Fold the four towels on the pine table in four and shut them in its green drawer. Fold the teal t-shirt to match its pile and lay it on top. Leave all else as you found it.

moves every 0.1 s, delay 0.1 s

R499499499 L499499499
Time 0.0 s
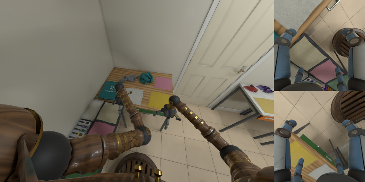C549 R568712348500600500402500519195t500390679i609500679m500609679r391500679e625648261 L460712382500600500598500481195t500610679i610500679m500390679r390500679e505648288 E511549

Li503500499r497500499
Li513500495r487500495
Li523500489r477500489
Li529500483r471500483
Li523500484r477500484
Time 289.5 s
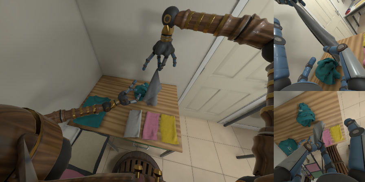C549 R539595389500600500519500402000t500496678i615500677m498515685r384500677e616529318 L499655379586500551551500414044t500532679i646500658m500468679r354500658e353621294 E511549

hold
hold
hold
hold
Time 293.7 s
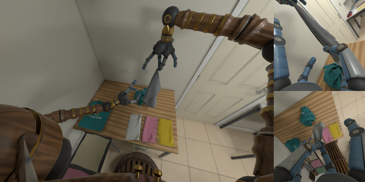C549 R539595390500600500506500400000t500496678i615500677m498515685r384500677e616529318 L498655380586500551551500414044t500532679i646500658m500468679r354500658e352620295 E511549

R504499500500515500500e497496500 L498499500
R504498500500515501500e498497500 L499499500
R504499500500516501500 L499499501
R504499500500516500500 L499499501
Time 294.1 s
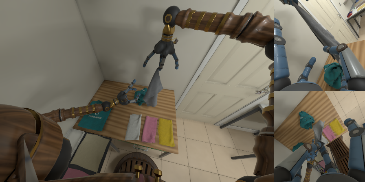C549 R541594391500600500482500402000t500496678i615500677m499515685r384500677e616526317 L497654380586500551551500414044t500532679i646500658m500468679r354500658e352618296 E511549

R504499500500515500500 L499499500
R504499500500515500500e500507503 L498499500
R504499500500515500500e501513505 L498499500
R504499500500515500500e500510504 L499499500
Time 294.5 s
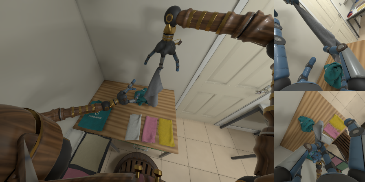C549 R542595391500600500459500409000t500496678i615500677m499515685r384500677e617528318 L496654381586500551551500414044t500532679i646500658m500468679r354500658e351616296 E511549

R504499501500515500500e498503502 L499499501
R505499501500515500500e498499501 L499499501
R504499500500515500500 L498499500
R504499500500516500500 L499499499
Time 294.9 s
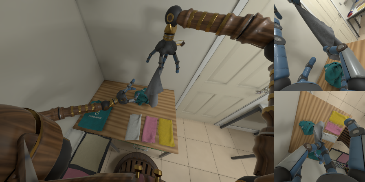C549 R543595392500600499439500421000t500496678i615500677m500515685r384500677e617528317 L495655382586500551551500414044t500532679i646500658m500468679r354500658e351615297 E511549

R504499500500516500500 L499499500
R503499500500515500500
R502499499500515500500e497496500 L500500500500501500500
R502499498501515500500 L501500500
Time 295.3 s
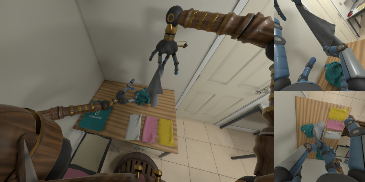C549 R544595393500600499422499437000t500496678i615500677m500515685r384500677e616526317 L495655383586500551551500414044t500532679i646500658m500468679r354500658e351613299 E511549

R502498498501515500500e499505503 L501500500501502499500
R502499498500515500500e500514506 L500500500
R501499499500515500500 L501500501501501499500
R501500499500515500500 L502500500501502499500
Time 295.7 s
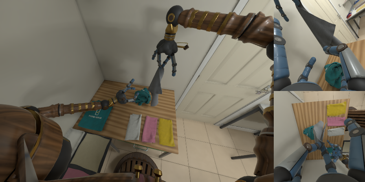C549 R545595393500600500409500458000t500496678i615500677m501515685r384500677e617528317 L494655383587498549549500413044t500532679i646500658m500468679r354500658e352610303 E511549

R501499498500515500500 L501501499500502499500
R501499498500516500500 L500501500500502499500
R501498498500516500500 L501500500
R501499498500515500500e497498501 L501500500501501499500
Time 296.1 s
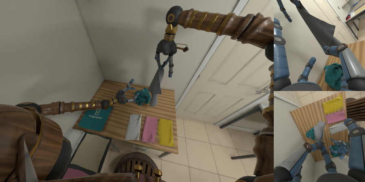C549 R545595393500600500402500481000t500496678i615500677m501515685r384500677e617527317 L495656384588496547547500412044t500532679i646500658m500468679r354500658e352607307 E511549

R501499498500515501500 L501500500501502499500
R501499498500515501500 L501501500501502499500
R502499498500515500500e498505503 L502501500
R501499498500515500500e499511505 L502501500500501499500
